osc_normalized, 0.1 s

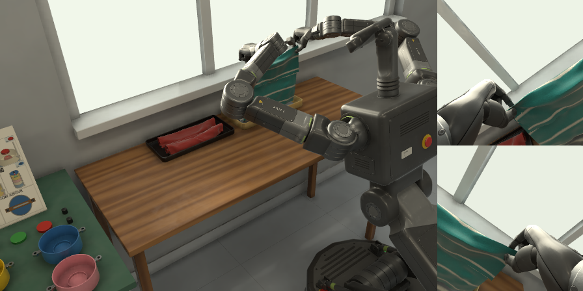R 628 -125 280, 41 1 -91, 91 0 41, 0, tips 15 41 123, 16 55 124, 7 45 63, -11 43 56, -22 42 51. L 628 132 280, 41 0 -91, -91 0 -41, 0, tips 16 -40 123, 16 -55 124, 7 -45 63, -10 -43 56, -22 -42 51. Base. Camera -628 1077 937, 71 -44 -55, -56 -83 -6

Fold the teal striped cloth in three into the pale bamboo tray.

[0.000, 0.000, 0.000, 0.000, 0.000, 0.000, 1.00, 0.000, 0.000, 0.000, 0.000, 0.000, 0.000, 0.000, 0.000, 0.000, 0.000, 0.000, 0.000, 0.000, 0.000, 0.000, 0.000, 0.000, 0.000, 0.000, 0.000, 0.000, 1.00, 0.000, 0.000, 0.000, 0.000, 0.000, 0.000, 0.000, 0.000, 0.000, 0.000, 0.000, 0.000, 0.000, 0.000, 0.000, 0.000, 0.000, 0.000]
